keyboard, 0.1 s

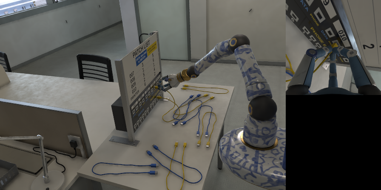R 21 756 1502, -80 47 37, 14 -44 88, 3, tips 0 -12 146, 5 2 144, -11 4 146. Base. Camera 938, -6 47 88, 99 12 0

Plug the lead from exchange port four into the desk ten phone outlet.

> a1 x3
